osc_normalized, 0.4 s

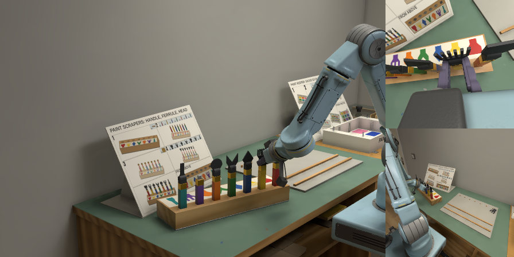R 395 293 1001, 79 -22 -58, -27 -96 0, 21. Base. Camera -519 1579 1526, 66 -70 -26, -73 -69 0

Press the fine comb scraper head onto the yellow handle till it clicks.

[-0.002, -0.002, 0.003, 0.000, 0.000, 0.000, 0.99, 0.000, 0.000, 0.000]
